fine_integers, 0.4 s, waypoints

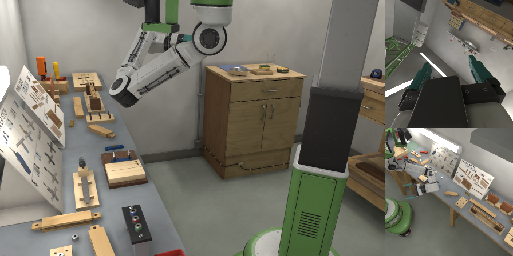R 458 -269 405, -99 -12 0, 9 -77 -63, 94. Base. Camera -32 1094 622, 33 -87 -38, -93 -37 4
45762,-26890,40531,-18186,-7726,19083,9400,0,0,0

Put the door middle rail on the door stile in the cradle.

51633,-22248,40269,-13054,-8624,22905,9400,0,-2,0
